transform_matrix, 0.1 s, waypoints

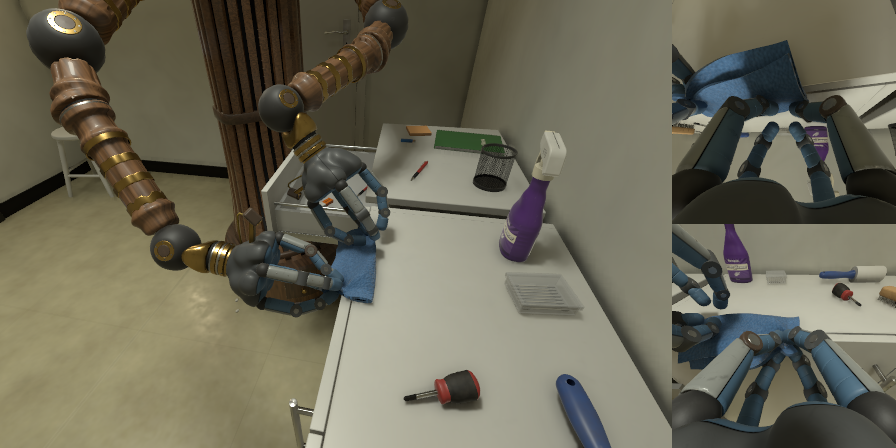R 856 -295 806, 68 72 -17, 43 -57 -69, 5, tips 0 -11 180, 10 -3 179, 1 14 177, -13 7 178. L 799 -167 834, 59 30 -75, -79 38 -48, 28, tips 0 24 178, 24 0 178, 0 -24 179, -24 0 179. Camera 1188 -504 1223, -67 45 -59, 56 83 -1
right matrix: 0.593 0.433 0.678 0.856 -0.398 -0.574 0.715 -0.295 0.699 -0.695 -0.168 0.806; gripper: 0.005; thumb: 0.000 -0.011 0.180; index: 0.010 -0.003 0.179; middle: 0.001 0.014 0.177; ring: -0.013 0.007 0.178
left matrix: -0.135 -0.794 0.593 0.799 -0.875 0.376 0.305 -0.167 -0.465 -0.478 -0.745 0.834; gripper: 0.028; thumb: 0.000 0.024 0.178; index: 0.024 0.000 0.178; middle: 0.000 -0.024 0.179; ring: -0.024 0.000 0.179

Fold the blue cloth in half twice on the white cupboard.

right matrix: 0.590 0.438 0.678 0.856 -0.385 -0.586 0.713 -0.295 0.709 -0.682 -0.177 0.804; gripper: 0.000; thumb: 0.000 0.024 0.155; index: -0.033 0.000 0.141; middle: 0.000 -0.027 0.144; ring: 0.029 0.000 0.143
left matrix: -0.135 -0.793 0.594 0.799 -0.875 0.376 0.304 -0.167 -0.464 -0.478 -0.745 0.830; gripper: 0.031; thumb: 0.000 0.026 0.179; index: 0.024 0.000 0.179; middle: 0.000 -0.025 0.179; ring: -0.025 0.000 0.179
